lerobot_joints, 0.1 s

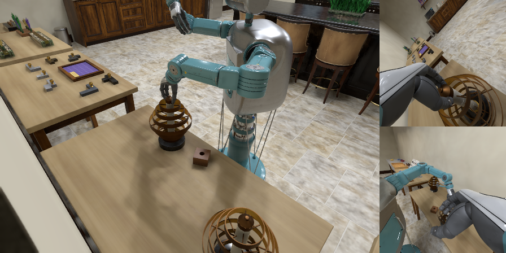R joints 97 22 -44 92 118 -93 24, 370 -21 1254, -54 20 -82, 34 94 0, 46, tips 15 16 125, 21 77 126, 4 77 126. L joints 121 70 -112 114 108 -51 -18, 463 254 1023, 0 0 -100, -56 83 0, 32, tips 16 -23 124, 20 -69 125, 5 -70 125. Torso joints 292. Base. Camera 429 1140 1542, -5 -79 -61, -100 6 1
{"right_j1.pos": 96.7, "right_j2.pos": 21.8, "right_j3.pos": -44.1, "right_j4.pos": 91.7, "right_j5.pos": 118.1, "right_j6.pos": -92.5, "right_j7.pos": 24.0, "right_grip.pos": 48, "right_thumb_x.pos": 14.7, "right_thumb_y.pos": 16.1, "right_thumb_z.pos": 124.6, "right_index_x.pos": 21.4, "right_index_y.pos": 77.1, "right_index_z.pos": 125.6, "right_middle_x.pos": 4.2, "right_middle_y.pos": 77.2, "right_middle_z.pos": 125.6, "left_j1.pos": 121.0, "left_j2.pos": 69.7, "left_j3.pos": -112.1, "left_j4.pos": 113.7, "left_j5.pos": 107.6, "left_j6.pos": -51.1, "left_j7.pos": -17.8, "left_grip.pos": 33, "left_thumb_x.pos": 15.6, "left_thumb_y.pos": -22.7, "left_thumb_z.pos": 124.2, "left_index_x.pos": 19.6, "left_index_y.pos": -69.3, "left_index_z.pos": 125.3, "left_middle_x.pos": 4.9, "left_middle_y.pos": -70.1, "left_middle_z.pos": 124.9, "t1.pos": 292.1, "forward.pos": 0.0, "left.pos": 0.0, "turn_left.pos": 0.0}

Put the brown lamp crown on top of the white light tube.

{"right_j1.pos": 96.7, "right_j2.pos": 21.6, "right_j3.pos": -43.9, "right_j4.pos": 91.5, "right_j5.pos": 118.0, "right_j6.pos": -92.8, "right_j7.pos": 24.1, "right_grip.pos": 49, "right_thumb_x.pos": 14.8, "right_thumb_y.pos": 15.9, "right_thumb_z.pos": 124.6, "right_index_x.pos": 21.3, "right_index_y.pos": 77.2, "right_index_z.pos": 125.6, "right_middle_x.pos": 4.2, "right_middle_y.pos": 77.3, "right_middle_z.pos": 125.6, "left_j1.pos": 110.5, "left_j2.pos": 64.9, "left_j3.pos": -101.2, "left_j4.pos": 101.6, "left_j5.pos": 123.2, "left_j6.pos": -64.1, "left_j7.pos": -51.7, "left_grip.pos": 18, "left_thumb_x.pos": 16.2, "left_thumb_y.pos": -42.7, "left_thumb_z.pos": 119.2, "left_index_x.pos": 19.3, "left_index_y.pos": -55.8, "left_index_z.pos": 121.8, "left_middle_x.pos": 5.3, "left_middle_y.pos": -62.4, "left_middle_z.pos": 122.5, "t1.pos": 291.4, "forward.pos": 0.2, "left.pos": 0.1, "turn_left.pos": 0.0}
